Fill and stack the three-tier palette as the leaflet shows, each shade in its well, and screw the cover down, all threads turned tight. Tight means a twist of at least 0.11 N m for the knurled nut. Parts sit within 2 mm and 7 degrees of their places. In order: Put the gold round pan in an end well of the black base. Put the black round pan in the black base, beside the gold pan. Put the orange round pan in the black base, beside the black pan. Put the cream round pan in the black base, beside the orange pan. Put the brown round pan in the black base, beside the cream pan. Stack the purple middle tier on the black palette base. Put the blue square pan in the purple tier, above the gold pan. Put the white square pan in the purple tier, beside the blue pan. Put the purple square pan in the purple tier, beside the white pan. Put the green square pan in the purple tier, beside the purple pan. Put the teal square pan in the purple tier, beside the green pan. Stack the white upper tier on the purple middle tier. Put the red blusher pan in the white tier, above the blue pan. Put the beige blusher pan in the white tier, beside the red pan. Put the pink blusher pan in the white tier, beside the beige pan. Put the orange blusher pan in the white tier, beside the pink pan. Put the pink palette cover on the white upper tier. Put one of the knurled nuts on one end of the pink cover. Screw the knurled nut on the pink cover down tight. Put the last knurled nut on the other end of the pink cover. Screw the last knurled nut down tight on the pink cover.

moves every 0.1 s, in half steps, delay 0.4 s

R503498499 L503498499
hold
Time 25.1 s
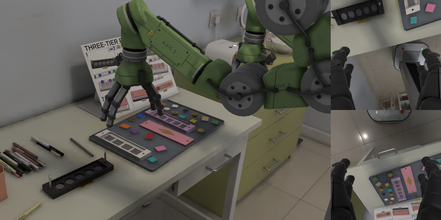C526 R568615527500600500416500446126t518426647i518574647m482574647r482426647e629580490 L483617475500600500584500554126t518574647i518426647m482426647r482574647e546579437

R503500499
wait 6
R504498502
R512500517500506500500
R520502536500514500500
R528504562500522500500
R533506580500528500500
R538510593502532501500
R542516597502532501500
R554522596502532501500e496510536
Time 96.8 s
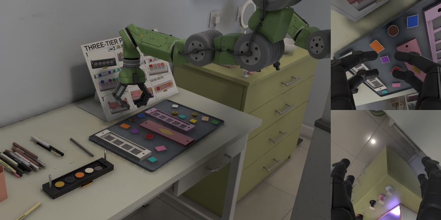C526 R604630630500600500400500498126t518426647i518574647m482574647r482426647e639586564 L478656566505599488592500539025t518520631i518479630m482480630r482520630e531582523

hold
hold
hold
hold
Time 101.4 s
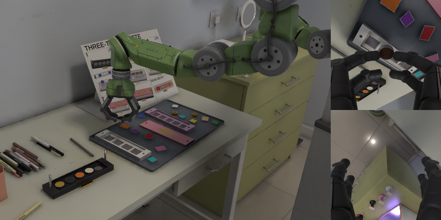C526 R604630630500600500400500498126t518426647i518574647m482574647r482426647e639586564 L468655533499599489600500493019t518519631i518483631m482486629r482514629e537588506

L478492421497538501500
L478492421497538501500
L478492421500538500500
L476496420500538500500
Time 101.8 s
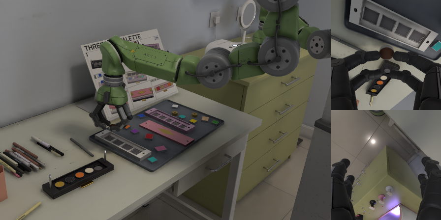C526 R604630630500600500400500498126t518426647i518574647m482574647r482426647e639586564 L462653516496599489594500466019t518519631i518483631m482486629r482514629e538590500

L478506425497536501500
L485530442497522501500
L491550463499510502500
L498554481
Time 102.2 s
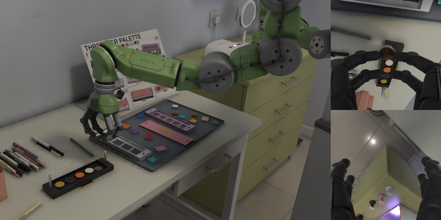C526 R604630630500600500400500498126t518426647i518574647m482574647r482426647e639586564 L456652497493599491579500439019t518519631i518483631m482486629r482514629e537592493

L500542496
L504522502
L504506502
hold
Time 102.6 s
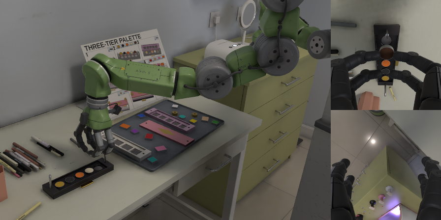C526 R604630630500600500400500498126t518426647i518574647m482574647r482426647e639586564 L454659488492599491572500431019t518519631i518483631m482486629r482514629e536594491

hold
hold
L500510500
L500524500
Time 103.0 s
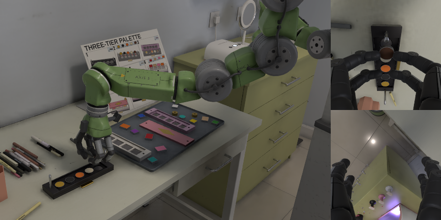C526 R604630630500600500400500498126t518426647i518574647m482574647r482426647e639586564 L454664488491599491572500431019t518519631i518483631m482486629r482514629e536596491

L502530501
L502528501
L503520499500500500500
L503514499
hold
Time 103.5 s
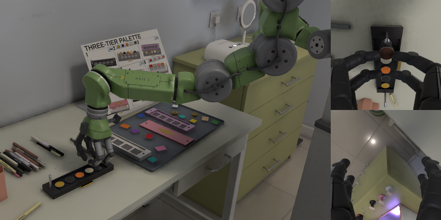C526 R604630630500600500400500498126t518426647i518574647m482574647r482426647e639586564 L453666488491599491572500431019t518519631i518483631m482486629r482514629e536596491

hold
hold
Lt500498499i500503499
Lt500499500i500501500
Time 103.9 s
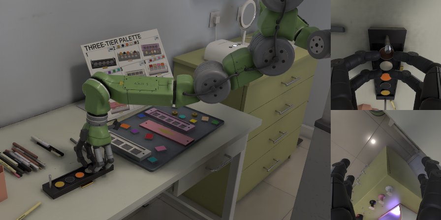C526 R604630630500600500400500498126t518426647i518574647m482574647r482426647e639586564 L454672489492599491572500431019t518519631i518483631m482486629r482514629e535597491

Lt500501500i500499500m500499500r500501500
Lt500502500i500498500m500498500r500502500
Lt500503500i500497500m500497500r500503500
Li500497500m500495500r500505500
Lt500502500i500497500
hold
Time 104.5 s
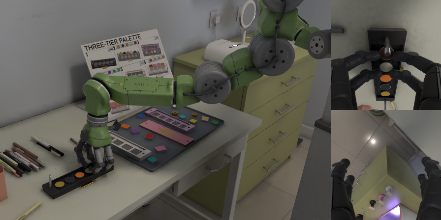C526 R604630630500600500400500498126t518426647i518574647m482574647r482426647e639586564 L454672489491599491572500431021t518519631i518482631m482485629r482515629e535597491

L503498499i500498500
L503484499t500501500
L502464501
L500444500t500499500
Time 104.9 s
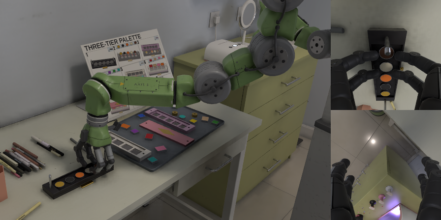C526 R604630630500600500400500498126t518426647i518574647m482574647r482426647e639586564 L454671489491599491572500431025t518521631i518480630m482481629r482519629e535597491

L501436498i500501500m500499501r500500501
L503446499r500501501
L503462499
L503482499
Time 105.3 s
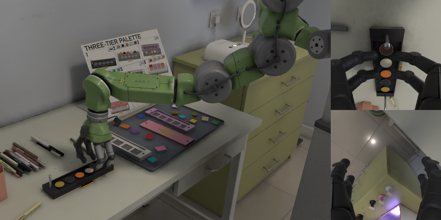C526 R604630630500600500400500498126t518426647i518574647m482574647r482426647e639586564 L453665489491599491572500431027t518522630i518479631m482481629r482520630e536596491

hold
hold
Li500499501m500499501
Lt500506506i500494506m500493506r500506506
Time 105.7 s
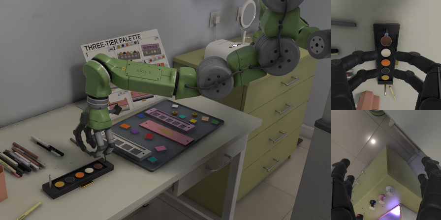C526 R604630630500600500400500498126t518426647i518574647m482574647r482426647e639586564 L454657489491599491572500431025t518521631i518479630m482480630r482521630e536594491

Lt500522515i500478515m500477515r500522515
Lt500537516i500459516m500459516r500541516
Lt500543509i500455509m500455509r500545509
Lt500526502
Lt500516498i500485498m500485498r500515498
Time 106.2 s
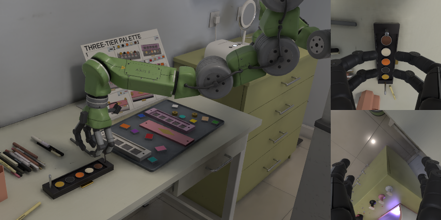C526 R604630630500600500400500498126t518426647i518574647m482574647r482426647e639586564 L454657489491599491572500431028t518522632i518478632m482478632r482522632e536594491

Lr500505499
hold
L502494501t500496500i500502500m500503500r500497500
L502478501t500487500i500508500m500508500r500491500
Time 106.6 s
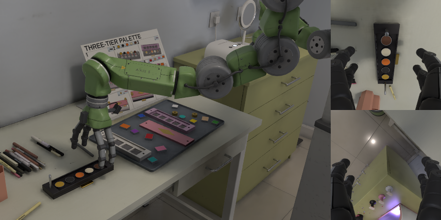C526 R604630630500600500400500498126t518426647i518574647m482574647r482426647e639586564 L454657489491599491572500431123t518568648i518429647m482429647r482571647e536594491

L505462504500502500500t500487500i500511500m500512500r500488500
L517456519501512498500t500491500i500511500m500511500r500489500
L534464540501522498500t500494500i500510500m500511500r500489500
L546478557501530498500i500510500m500511500r500489500
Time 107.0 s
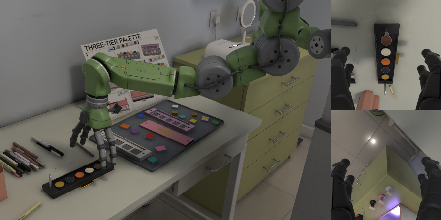C526 R604630630500600500400500498126t518426647i518574647m482574647r482426647e639586564 L454657489491599491572500431126t518572646i518427647m482427647r482573647e536594491

L553494565502536496500t500496500i500510500m500511500r500489500
L554502568502538496500t500495500i500510500m500511500r500489500
L554506568502538496500t500493500i500510500m500511500r500489500
L554506568502536496500t500492500i500511500m500504500r500495500
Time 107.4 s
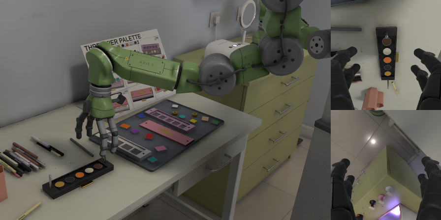C526 R604630630500600500400500498126t518426647i518574647m482574647r482426647e639586564 L458649494491599492564500423099t518557647i518442647m482443647r482557647e541592492

L554506568503536495500t500492500i500504500m500505500r500495500
L553504569503538495500t500492500i500504500m500504500
L553504569502538496500t500502500i500503500m500503500r500497500
L554506568502538496500t500499500i500509499m500508499r500492499
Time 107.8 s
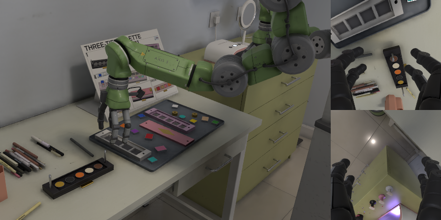C526 R604630630500600500400500498126t518426647i518574647m482574647r482426647e639586564 L469649509491599495541499409080t518550647i518454647m482456647r482544647e550594494

L554504568502538496500t500496500i500502500m500501500r500499500
L552504567502536496500t500495500i500503500m500504500r500496500
L554504568502536496500t500499500i500497500m500497500r500503500
L553504569502538496500t500498500m500498500r500502500e507506508
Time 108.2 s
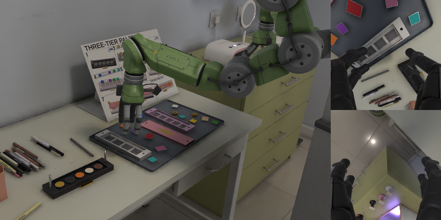C526 R604630630500600500400500498126t518426647i518574647m482574647r482426647e639586564 L480650524493600498515499401069t518545647i518460647m482460647r482540647e556594495

L553504569500538496500e502506510
L552504567500536496500e500504513
Re500498500 L552504567500536496500e497502516
L552506567500538496500
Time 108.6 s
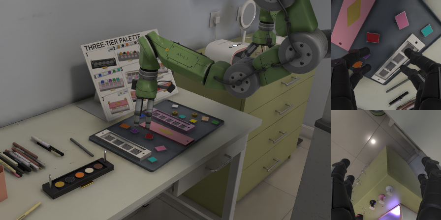C526 R604630630500600500400500498126t518426647i518574647m482574647r482426647e639586564 L490651536494600500492499400062t518541647i518463647m482463647r482537647e559594495

L553506569500538496500
L553506569502536496500
L552508567502534496500
L546520557499528497500
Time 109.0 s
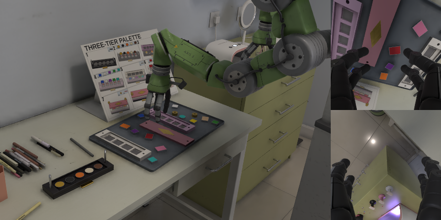C526 R604630630500600500400500498126t518426647i518574647m482574647r482426647e639586564 L501652551497600500466499406062t518539647i518461647m482461647r482539647e559595498

L536530546499520497500
L521536525501510498500
L509534509
L501522498
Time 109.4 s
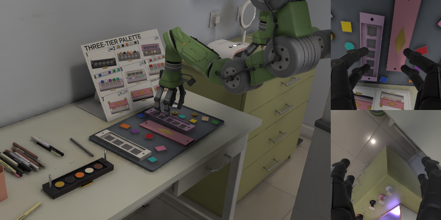C526 R604630630500600500400500498126t518426647i518574647m482574647r482426647e639586564 L512654565499600500442499418062t518539647i518461647m482461647r482539647e558596503

hold
hold
hold
L500512500e499492502
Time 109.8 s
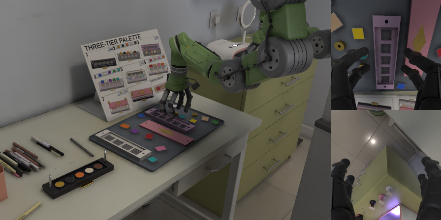C526 R604630630500600500400500498126t518426647i518574647m482574647r482426647e639586564 L517662572500600499435499424062t518539647i518461647m482461647r482539647e558598507

Re500494500 L500526500e499498502
L500532500
L501532498
L501522498
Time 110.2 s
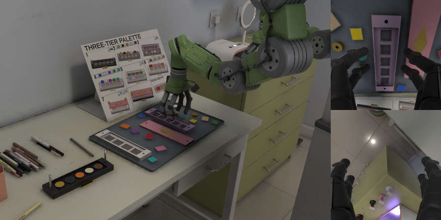C526 R604630630500600500400500498126t518426647i518574647m482574647r482426647e639586564 L517662572500600500435500424062t518539647i518461647m482461647r482539647e558598506

L501516498
L501508498
hold
hold
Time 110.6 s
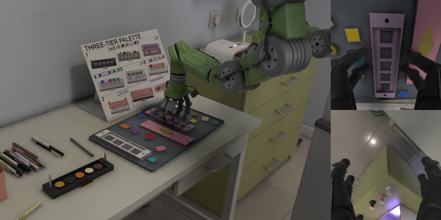C526 R604630630500600500400500498126t518426647i518574647m482574647r482426647e639585564 L517668572500600499435500424062t518539647i518461647m482461647r482539647e557598507

hold
Lt500495500i500505500m500505500r500495500
hold
Lt500495500i500505500m500505500r500495500
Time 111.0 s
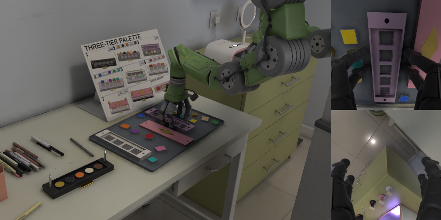C526 R604630630500600500400500498126t518426647i518574647m482574647r482426647e639585563 L517671572500600499435500424062t518539647i518461647m482461647r482539647e557599507

Lt500495500i500505500m500505500r500495500
Lt500496499i500506499m500506499r500494499
Lt500489498i500516497m500516497r500484497
Lt500483495i500525493m500525493r500476493
Lt500482495i500526493m500526493r500475493
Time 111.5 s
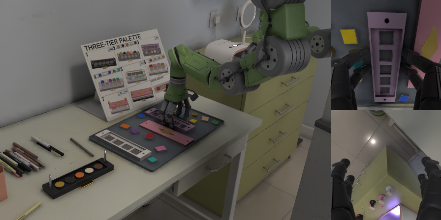C526 R604630630500600500400500498126t518426647i518574647m482574647r482426647e639585563 L517671572500600500435500424052t518534647i518466647m482466647r482534646e557599507

L501488498
L501468498
L499444497502498501500
L496424494500492500500
L483426474500482500500
L464444450500472500500
L449468430498464499500
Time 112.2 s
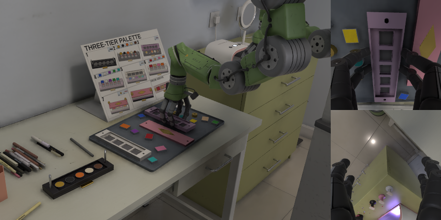C526 R604630630500600500400500498126t518426647i518574647m482574647r482426647e639585563 L517667572500600500435500424050t518533646i518466646m482467646r482533646e558597506

L442480422498460499500
L440488421500460500500
L442490422500462500500
L443490420499462502500
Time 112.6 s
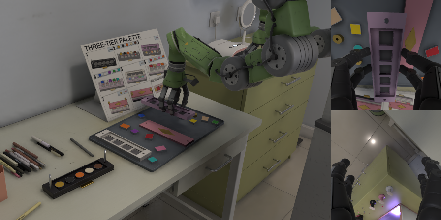C526 R604630630500600500400500498126t518426647i518574647m482574647r482426647e639585564 L513654567499600500444500417050t518533646i518466646m482467646r482533646e558594504

L443490420497462501500
L442490422497460501500
L441488423499460502500
L442490422499462502500
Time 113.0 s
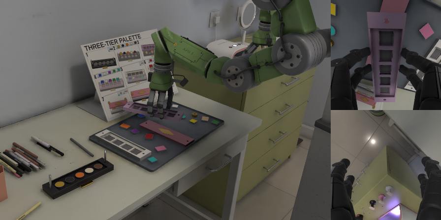C526 R604630630500600500400500498126t518426647i518574647m482574647r482426647e639585564 L501651551500600501470501405050t518533646i518466646m482467646r482533646e558593499

L443490420499462502500
L441488419499462502500
L442488422499462502500
L442488422497462501500
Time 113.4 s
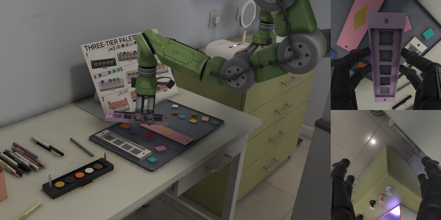C526 R604630630500600500400500498126t518426647i518574647m482574647r482426647e639585564 L487649533500600500501500400050t518533646i518466646m482467646r482533646e554591496

L442488422497460501500
L442488422499460502500
L444490423499462502500
L444490423499462502500
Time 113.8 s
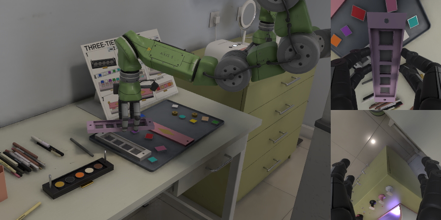C526 R604630630500600500400500498126t518426647i518574647m482574647r482426647e639585564 L476648518500600501525501403050t518533646i518466646m482467646r482533646e549590495

L444490423499462502500
L446498428499466502500
L455514437499476502500
L470528457499486502500
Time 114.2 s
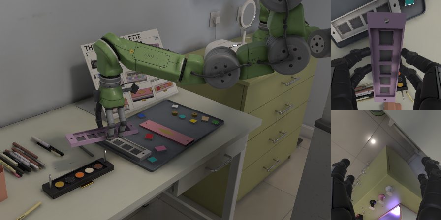C526 R604630630500600500400500498126t518426647i518574647m482574647r482426647e639585564 L463646502500600500552500414050t518533646i518466646m482467646r482533646e540587493

L485534480499494502500
L497526496
L504512502
hold
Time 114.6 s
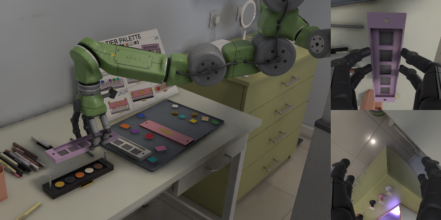C526 R604630630500600500400500498126t518426647i518574647m482574647r482426647e639585564 L452647487501600500570500429050t518533646i518466646m482467646r482533646e529584488

hold
hold
hold
hold
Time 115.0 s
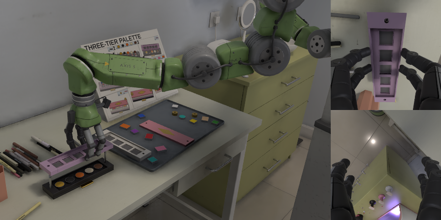C526 R604630630500600500400500498126t518426647i518574647m482574647r482426647e639585564 L450652484500600500572500431050t518533646i518466646m482467646r482533646e527586487

L504498502
hold
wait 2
L502506501
L504514500
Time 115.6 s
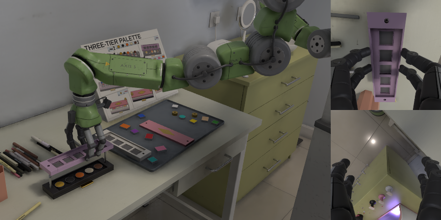C526 R604630630500600500400500498126t518426647i518574647m482574647r482426647e639585564 L450652484500600500572500431050t518533646i518466646m482467646r482533646e527586488

L504516500
L503512499499500502500
L502508501
L504508500
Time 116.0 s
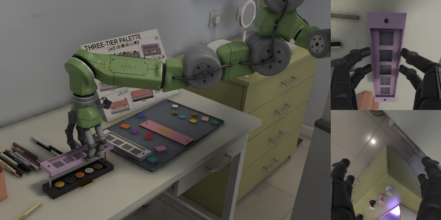C526 R604630630500600500400500498126t518426647i518574647m482574647r482426647e639585564 L450653485500600500572500431050t518533646i518466646m482467646r482533646e527586488

L503506499
L503506499
hold
hold
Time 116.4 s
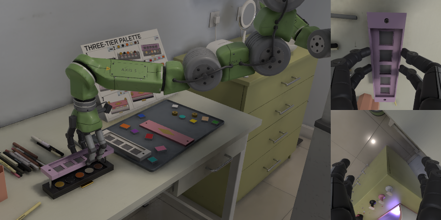C526 R604630630500600500400500498126t518426647i518574647m482574647r482426647e639585564 L450656485500600500572500431050t518533646i518466646m482467646r482533646e527587488

hold
L502500501
L502504501
L503506499
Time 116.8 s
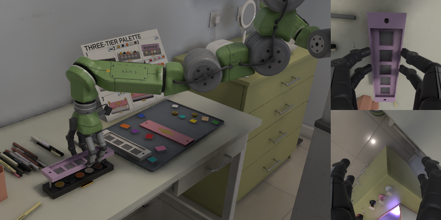C526 R604630630500600500400500498126t518426647i518574647m482574647r482426647e639585564 L450658484500600500572500431050t518533646i518466646m482467646r482533646e527588488

L503506499
hold
hold
hold
L501504498
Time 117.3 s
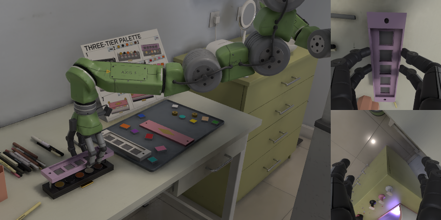C526 R604630630500600500400500498126t518426647i518574647m482574647r482426647e639585564 L450659485499600500572500431050t518533646i518466646m482467646r482533646e527588488

L502502496
hold
L504502500
L505502503
L505502503
L507502499
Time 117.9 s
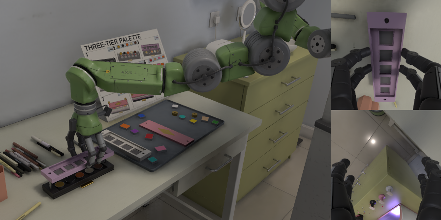C526 R604630630500600500400500498126t518426647i518574647m482574647r482426647e639585564 L450659484499600500572500431050t518533646i518467646m482467646r482533646e527588488

L505502498
L503502499
L499502502
L502504501
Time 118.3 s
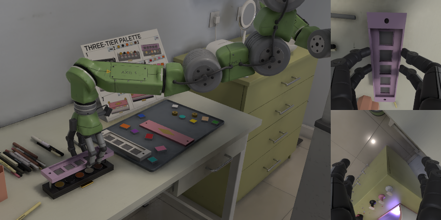C526 R604630630500600500400500498126t518426647i518574647m482574647r482426647e639585564 L450659485499600500572500431050t518533646i518467646m482467646r482533646e527588488

hold
L503504499
hold
hold
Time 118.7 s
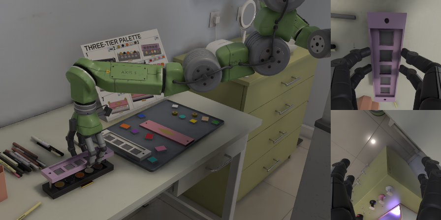C526 R604630630500600500400500498126t518426647i518574647m482574647r482426647e639585564 L450659485499600500572500431050t518533646i518467646m482467646r482533646e527588488

L504504497
L503502495
L504502497
L502498501
L503496504
L504496506
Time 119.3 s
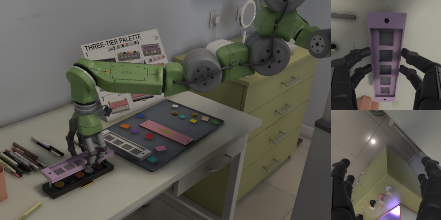C526 R604630630500600500400500498126t518426647i518574647m482574647r482426647e639585564 L450659484499600500572500431050t518533646i518467646m482467646r482533646e527588488

L505496503
L505498498
L502498496
L497498496
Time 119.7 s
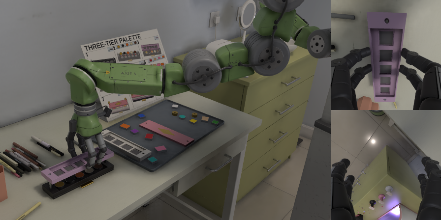C526 R604630630500600500400500498126t518426647i518574647m482574647r482426647e639585564 L450659485500600500572500431050t518533646i518467646m482467646r482533646e527588488

L498498499
L501498498
L503500499
hold
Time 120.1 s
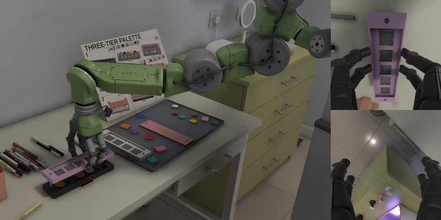C526 R604630630500600500400500498126t518426647i518574647m482574647r482426647e639585564 L450659485500600500572500431050t518533646i518467646m482467646r482533646e527588488

L503498499
hold
hold
hold
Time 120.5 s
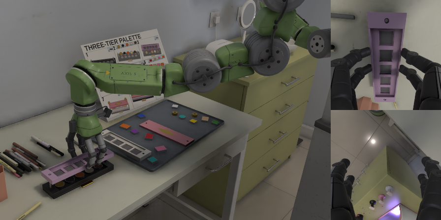C526 R604630630500600500400500498126t518426647i518574647m482574647r482426647e639585564 L450660485500600500572500431050t518533646i518467646m482467646r482533646e527588488

L503510499
L503522499
L503528499
L503526499
L503520499
L503514499
L503508499
